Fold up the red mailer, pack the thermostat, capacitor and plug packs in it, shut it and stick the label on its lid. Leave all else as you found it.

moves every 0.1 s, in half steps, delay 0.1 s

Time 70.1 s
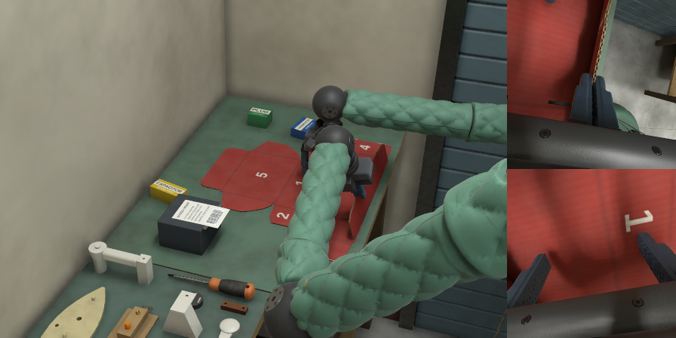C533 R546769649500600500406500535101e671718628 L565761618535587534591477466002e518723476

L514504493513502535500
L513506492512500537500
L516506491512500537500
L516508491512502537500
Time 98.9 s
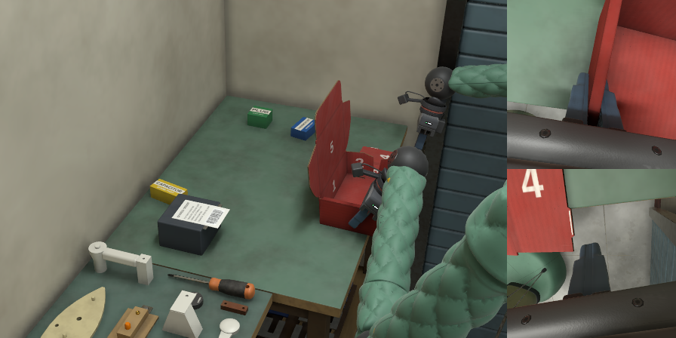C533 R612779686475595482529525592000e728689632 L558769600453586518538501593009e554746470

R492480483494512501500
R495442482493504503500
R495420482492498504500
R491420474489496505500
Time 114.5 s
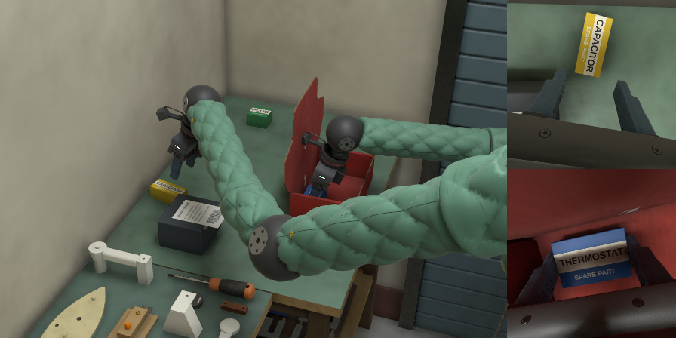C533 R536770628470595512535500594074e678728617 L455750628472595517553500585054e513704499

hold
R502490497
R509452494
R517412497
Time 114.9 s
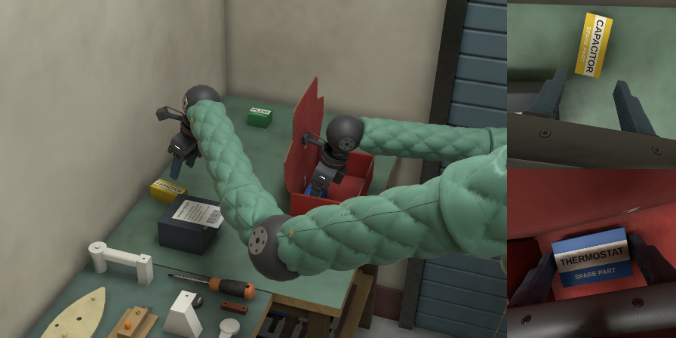C533 R536769627470595512535500594084e679728617 L455750628472595517553500585054e513704499

R525396509
R532408528500500500497
R538442559
R545472588500500500496
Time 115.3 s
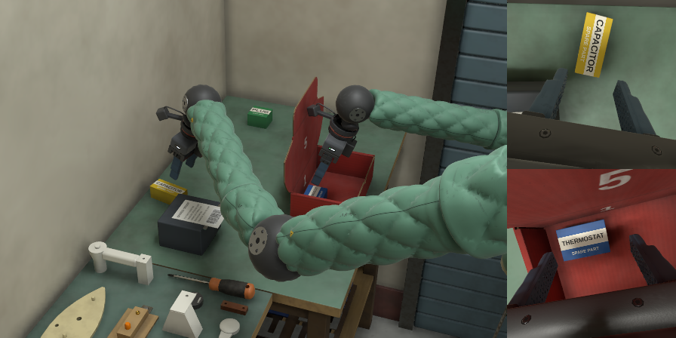C533 R542750634469594512535499594081e684720625 L455750628472595517553500584054e513704499

R547490599
R544492599500500500497
R544492599
R544492599500502500497
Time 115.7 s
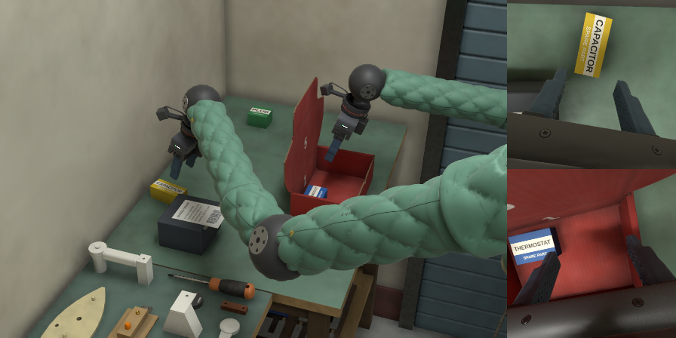C533 R551749653469594512535500594077e691713630 L455750628472595517553500585054e513704499

R547492599
R546492600
R544492599
R539494600501502498497
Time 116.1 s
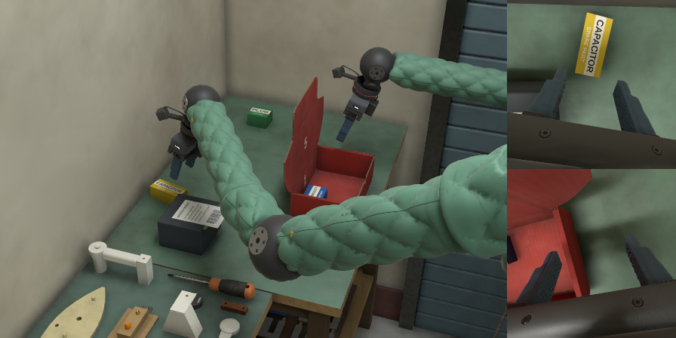C533 R561748677469595511536500593074e700703636 L455750628472595517553500585054e512704499

R522494604501502498496
R502494602
R472496596
R446498589
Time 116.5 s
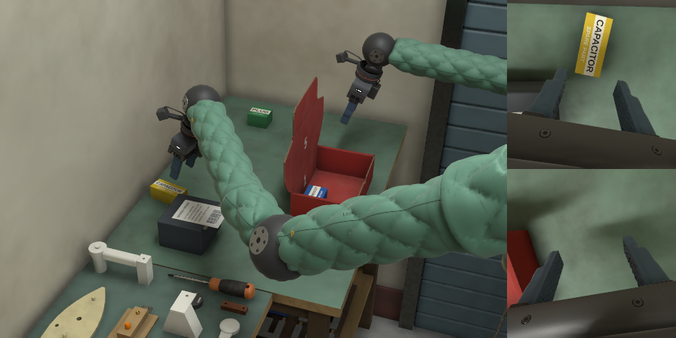C533 R563747697470595512536500593070e698700639 L455750628472595517553500585054e512704499

R422498570502502501500
R407498560
R403500548
R398498548
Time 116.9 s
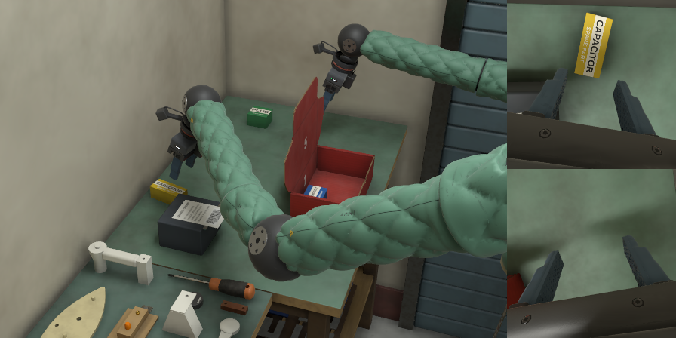C533 R544749713470595512537500593070e671702642 L455750628472595517553500584054e512704499

R400498546
R400500546
R397500547
R403498541503502499500
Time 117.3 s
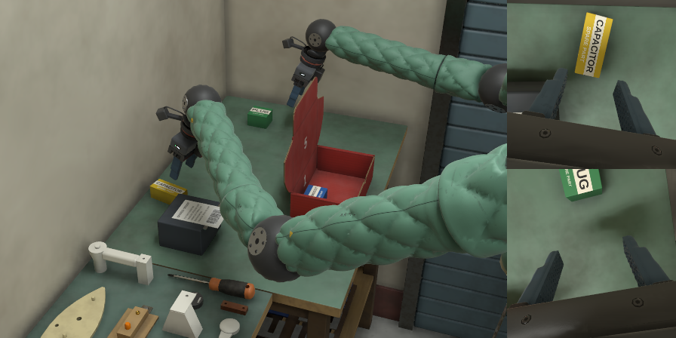C533 R526750723470595511537501593070e651700643 L455750628472595517553500585054e512705498

R440496522
R478494504
hold
hold
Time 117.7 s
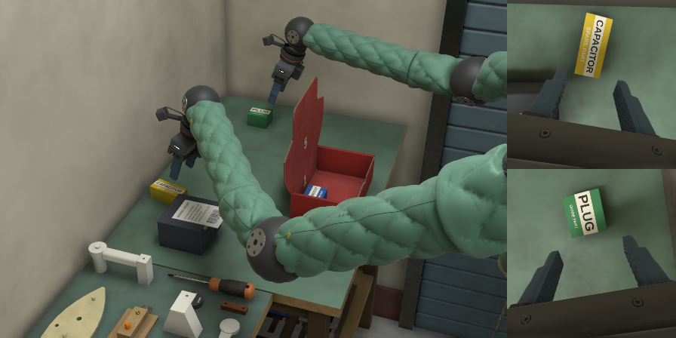C533 R515750728470595512538500593070e633695642 L455750628473595517554500584054e513705498

hold
hold
R496496495
R496496495
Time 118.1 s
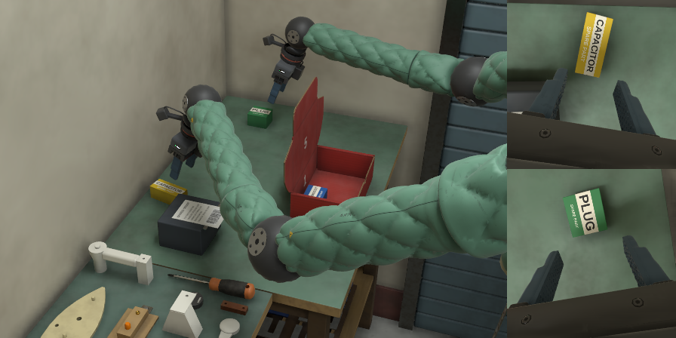C533 R515750728470595513538499593070e633695642 L455750628472595517553500585054e512705498

hold
hold
R502494497
hold
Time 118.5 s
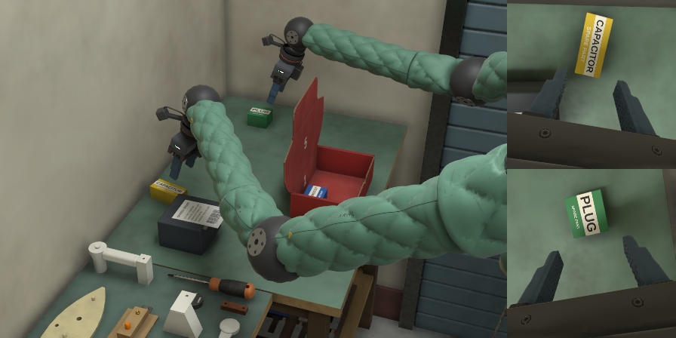C533 R515750727470595513538499593070e633695642 L455750628472595517553500585054e512705498

L489514502500500500497
L467548517
L457570522
L466568518500502500497
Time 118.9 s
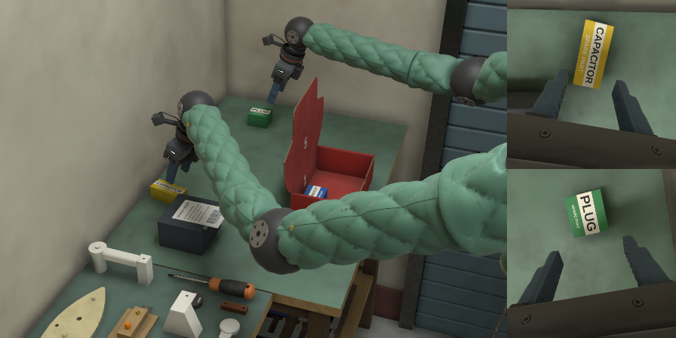C533 R515750727470595513538499593070e633695642 L450757631473595517553500585051e513703502

L476556511
L484550506502500501500
L490536501
L498514499
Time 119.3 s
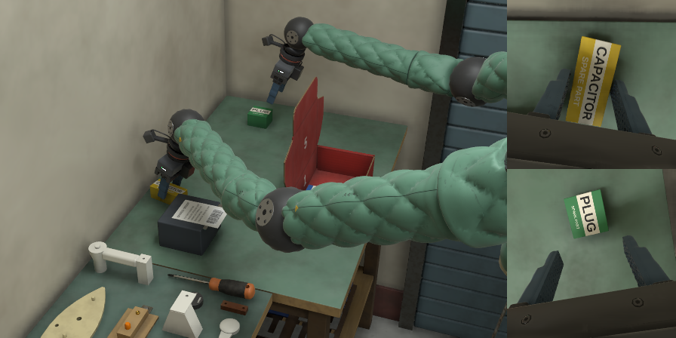C533 R515750727470595513538499593070e633695642 L445771634473595517554500584048e517697511

L501500496
hold
L501496496500500500497
L501494496500500500496
L502494497500500500497
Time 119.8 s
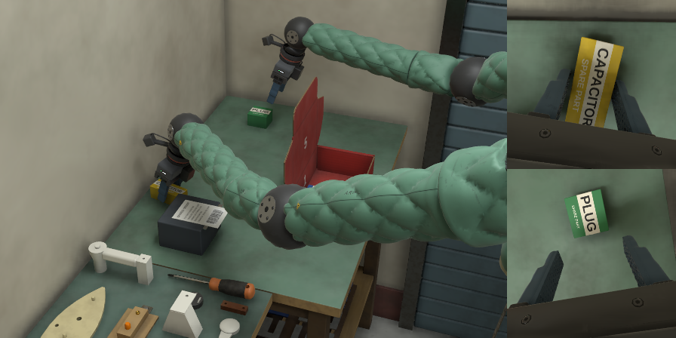C533 R515750727470595513538499593070e633695642 L445771634473595517554500584045e517697512

hold
L503494495500500500497
L502494494
L501494496500500500497
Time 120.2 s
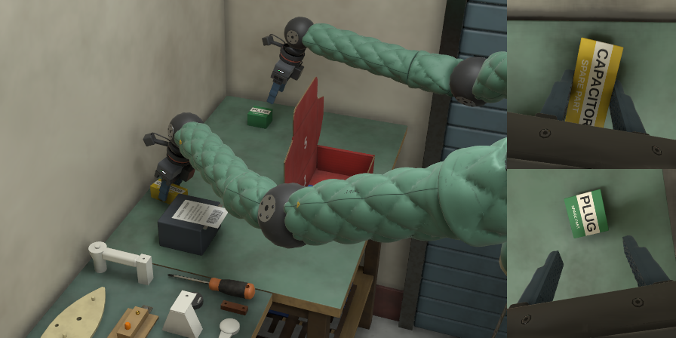C533 R515750727470595513538499593070e633695642 L445771634473595517554501584040e517697512

hold
L502478497
L502446497
L502414494
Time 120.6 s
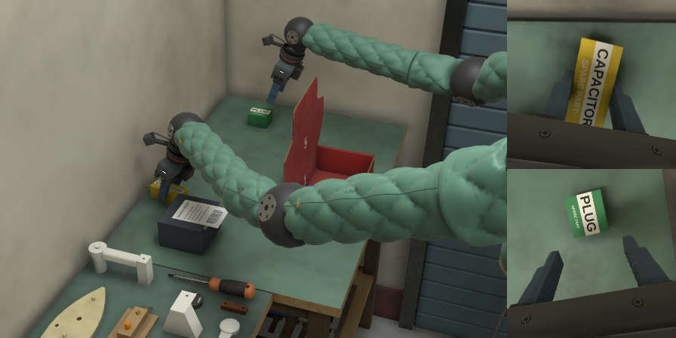C533 R515750727470595513538499593070e633695642 L445770634473595517554501584039e517697512

L501390491e477472499
L510398471e472490477
L519424436501498498500e475522445
L530456405501496498500e482550418
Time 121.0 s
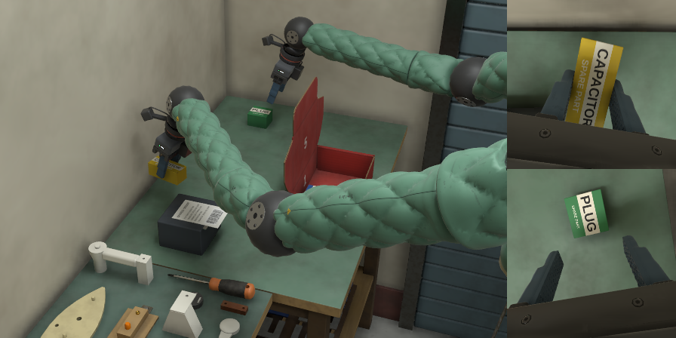C533 R515750727470595513538499593070e633695642 L445751632472595517554501584039e511698504

L533478390500496500500e489558408
L541494388500496500500e496558408
L548500392500496500500e501554412
L563500398498496499500e509552417
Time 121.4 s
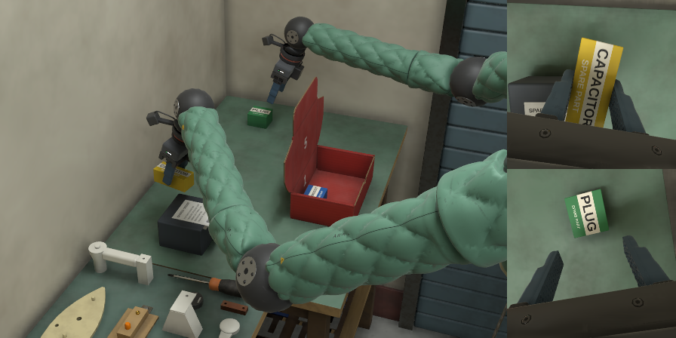C533 R515750727470595513538499593070e633695642 L453745609472594517551500586039e508714477

L578500408498496499500e518550426
L590498426501496498500e526544443
L601500442501496498500e533540457
L610502451498496499500e537538469
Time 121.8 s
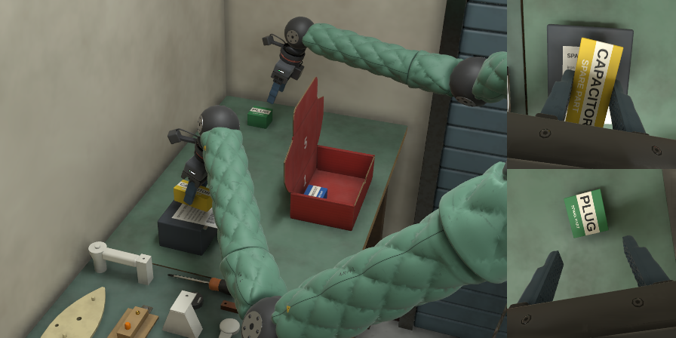C533 R515750727470595513538499593070e633695642 L467745593471594516549500587039e511722463

L613502457498496499500e539538478
L616500460498496499500e540538479
L612500459500496500500e540534483
L614500463500496500500e542532487
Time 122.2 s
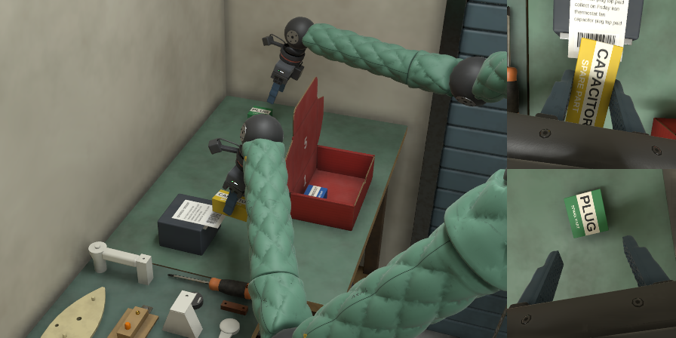C533 R515750727470595513538499593070e632695642 L493745583471594515546500589039e521733453

L616500467498496499500e545532494
L615500486498496499500e549528513
L613500511500494500500e550522536
L602500542500494500500e549514564
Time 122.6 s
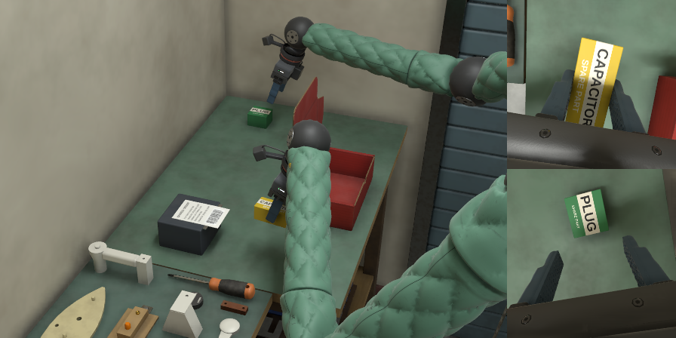C533 R515750727470595513538499593070e632695642 L516745578470594514544500590039e531739454

L585500571e544502589
L566502592499496497500e539492603
L550500601501496498500e533482609
L545498605500496500500e534476612
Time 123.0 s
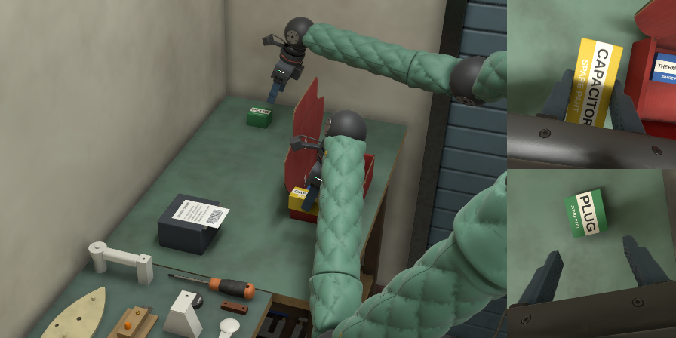C533 R515750728470595513538499593070e632695642 L532746591470595513541501591039e538740467

L543498605500496500500e535472610
L543496605502496501500e538466609
L541498604503496499500e537462604
L540496606
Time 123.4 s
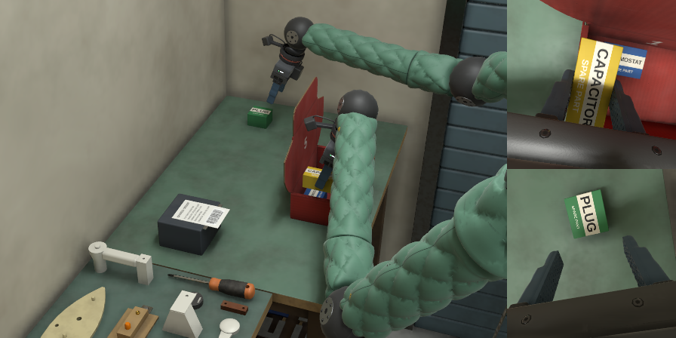C533 R515750727470595513538499593070e632695642 L541747614470595511538501593039e545735489

L542498607500496500500e537448607
L542498607e511428606
L543498608502498501500e486406608
L529496582503498499500e479414585
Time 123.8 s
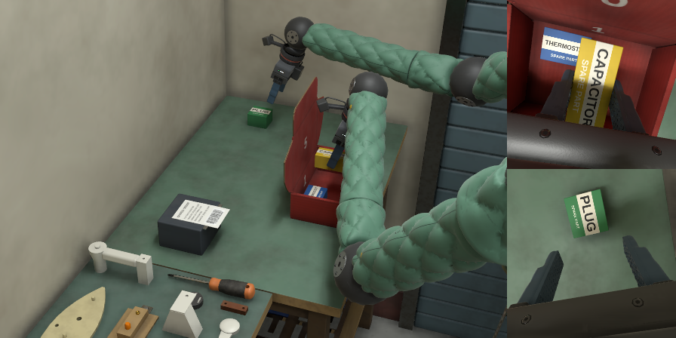C533 R515750728470595513538499593070e632695642 L551747640469595510535502594039e550720514

L515496539e489450548
hold
hold
L499494497
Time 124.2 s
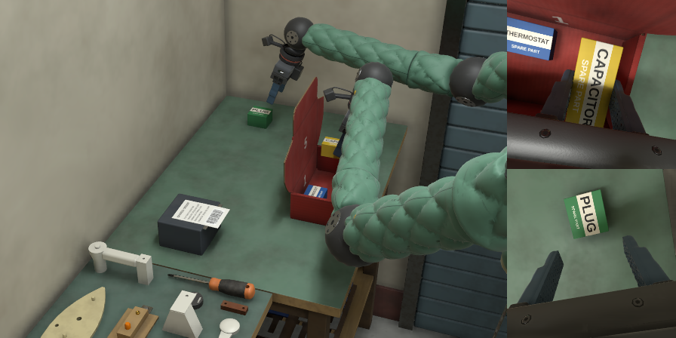C533 R515750727470595513538499593070e633695642 L554747648469595510534501594039e548714519

L500516500
L500552500
L502580497
L502582497e501496506
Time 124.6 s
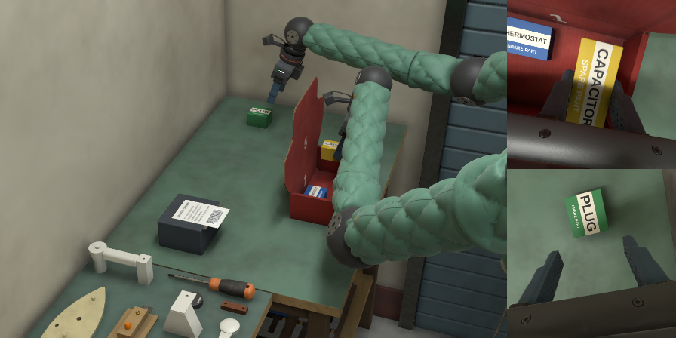C533 R515750728470595513538499593070e632695642 L553755649470595510534501594039e550717518

L501570496e489484509
L496550495e497486512
L501534496e509494511
L502516497
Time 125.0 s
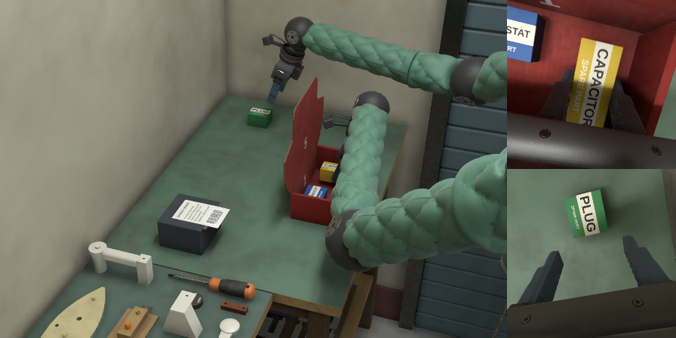C533 R515750727470595513538499593070e632695642 L554769648470595510534501594039e549716517

L501504498502500501510
hold
hold
hold
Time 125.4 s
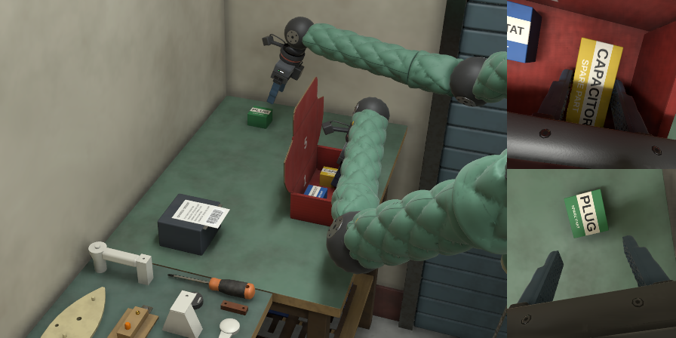C533 R515750727470595513538499593070e632695642 L554770648469594511534500594049e549716517

L499472497
L499428497
L500398493
L498392482500504500500e472474510
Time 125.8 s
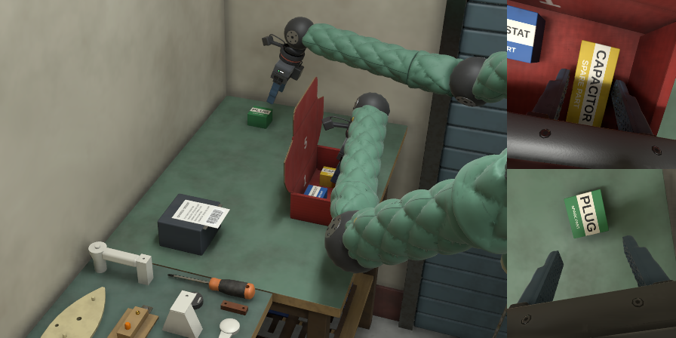C533 R515750728470595513538499593070e632695642 L553762648469594511534500594049e546715517

L493418464498514499497
L485446447498526499500
L479472431500534500500
L479482423500538500500
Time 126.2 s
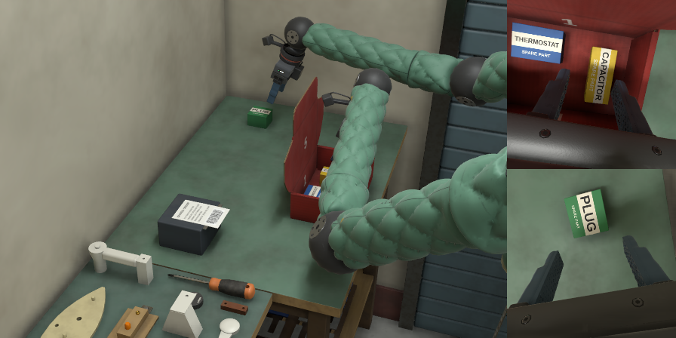C533 R515750727470595513538499593070e632695642 L552747642471595514543500590048e539715512

L478486421498540499497
L480486419499540497500e436504431
L481486420499538497500e437500429
L479486419498538499500e440496428
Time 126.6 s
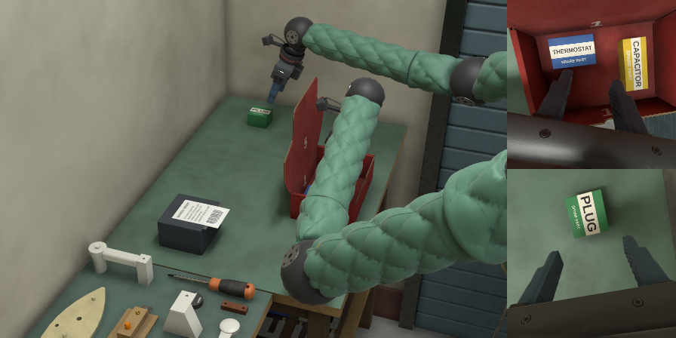C533 R515750727470595513538499593070e632695642 L547744626476595522567500574043e525718496

L479486419498538499497
L480486422498538499496
L479486419498540499497
L479484419501538498500
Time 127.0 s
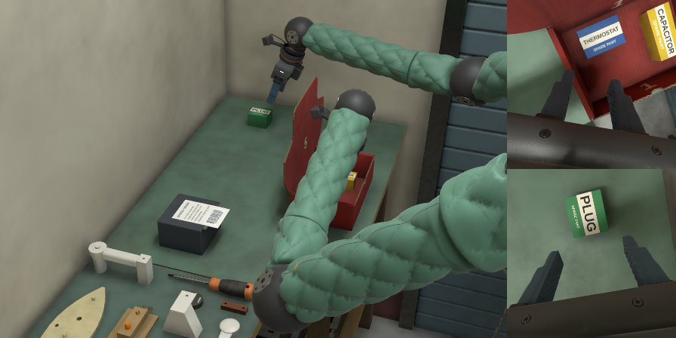C533 R515750727470595513538499593070e632695642 L543741608484595527586500550037e510717474

L477484422501538498500
L477482434498538499500e452472439
L471478450498538499500e452464453
L466474465498538499500
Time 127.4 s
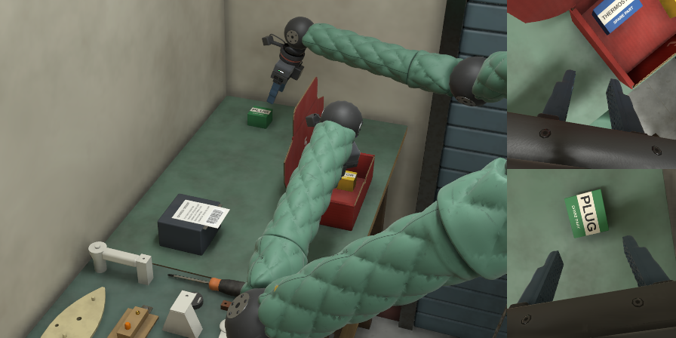C533 R515750727470595513538499593070e632695642 L538739594492595530596499527037e502714462

L460468481498538499497
L453460498499538497500
L449458512501538498500
L444454523501538498500
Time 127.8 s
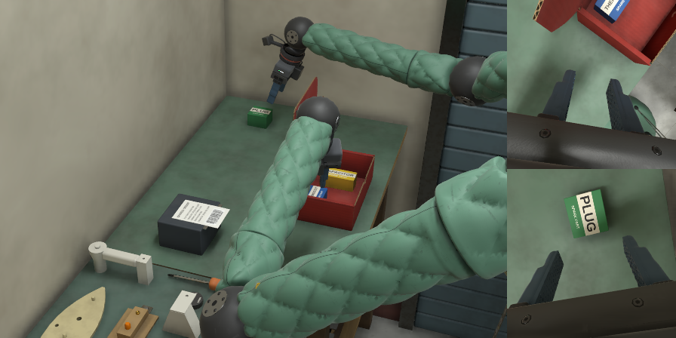C533 R515750728470595513538499593070e632695642 L530733590502595530600498500036e493706455

L443452527500538500500
L444452530500538500500
L456460523500530500500
L476478511
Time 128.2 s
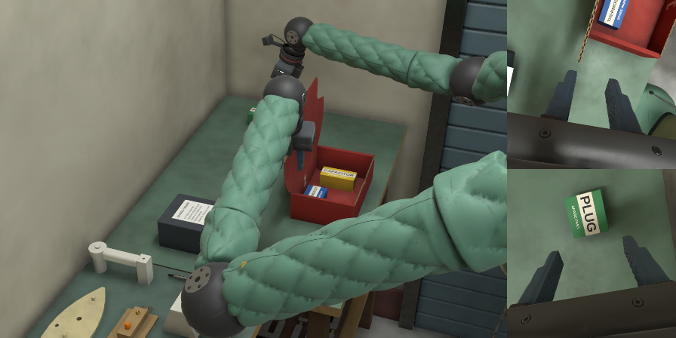C533 R515750727470595513538499593070e632695642 L518724596511595529596498472034e486696459

hold
L502498497500500500500
hold
hold
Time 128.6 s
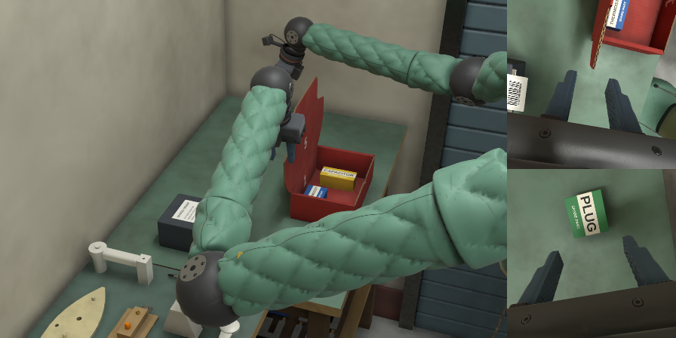C533 R515750727470595513538499593070e633695642 L515721598513595528594497466034e485693460

hold
L499496497
L498496496
hold
L501498496
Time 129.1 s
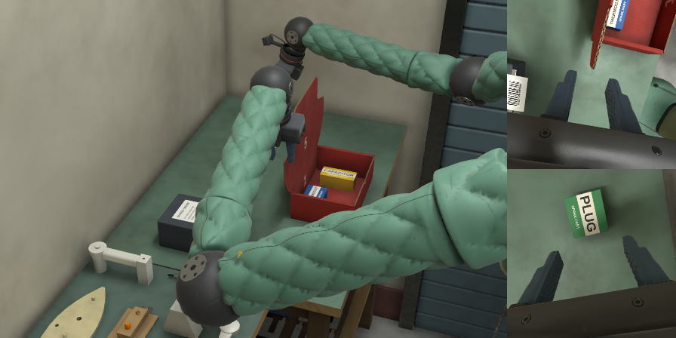C533 R515750727470595513538499593070e633695642 L515721598513595528594497466034e485693460

hold
hold
R476528508500500500497
R452560518
R447572515500498500500
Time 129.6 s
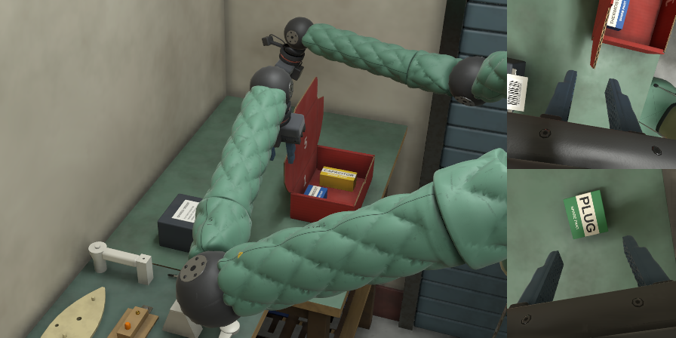C533 R512754729470595512537500593069e623693640 L515721598513595528594497466034e485693460

R464562510502500501497
R481550504
R490542501
R497524498501500498500
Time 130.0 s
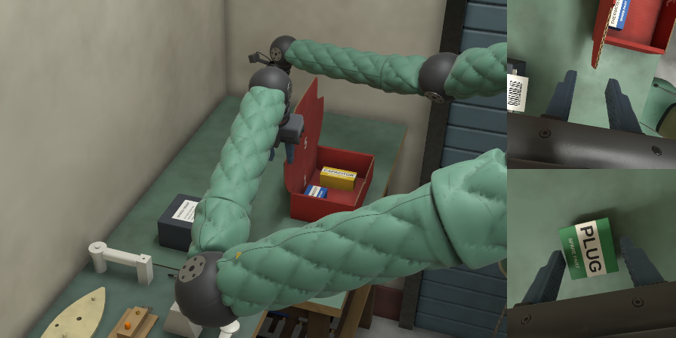C533 R504768732469594512537500593064e609688636 L515722598513595528594497466034e485693460

R503508492
hold
R508492491502500501497
R507490493502500501496
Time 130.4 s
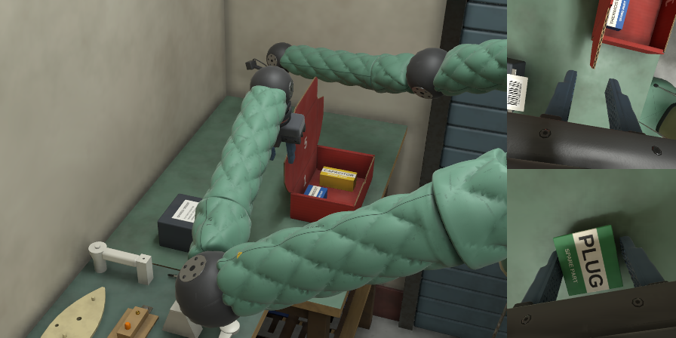C533 R503771732470595512537500593064e605687635 L515721598513595528594497466034e485693460

hold
R506492492500500500497
hold
R506490492500500500497
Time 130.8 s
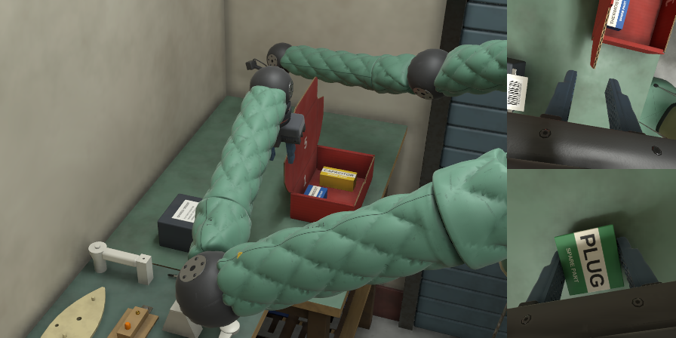C533 R503771732470595512537500593057e605686635 L515721598513595528594497466034e485693460

hold
R507490490500500500497
hold
hold
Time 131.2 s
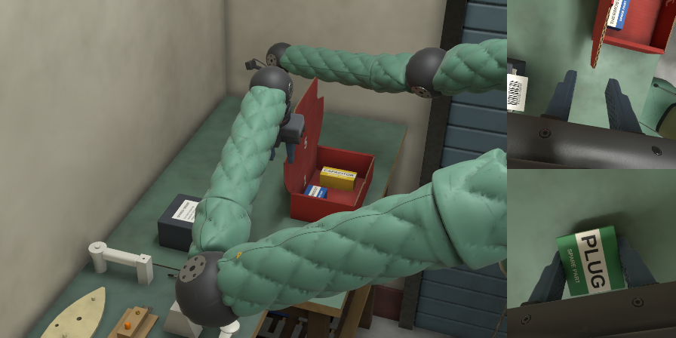C533 R503771732470595512537500593054e604686635 L515721598513595528594497466034e485693460

hold
R507472493
R506444494
R506414494
R507390493
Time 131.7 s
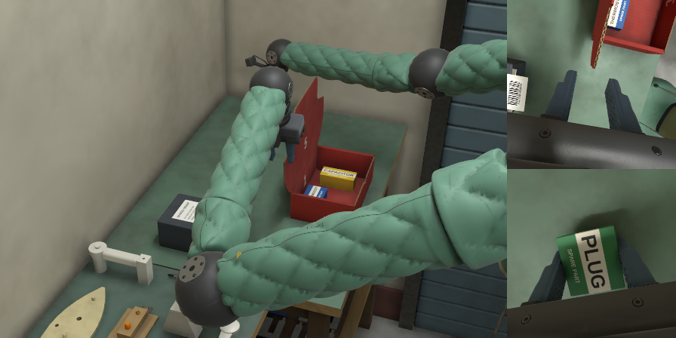C533 R503767733471595512537500593054e608687636 L515722598513595528594497466034e485693460

R526396486501502503500
R556426470e575520521
R585456456500500500500e604536517
R601476449e611538509
